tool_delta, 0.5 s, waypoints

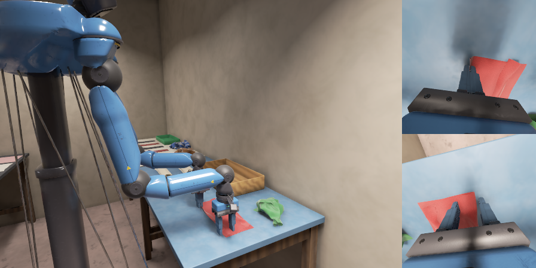R 76 524 811, 0 100 0, -91 0 -41, 45. L -28 525 1024, 0 100 0, 91 0 42, 2. Base. Camera 541, -1 17 99, 100 4 0

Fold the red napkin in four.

R500502503500500500495 L500500500500500500503 B500500500
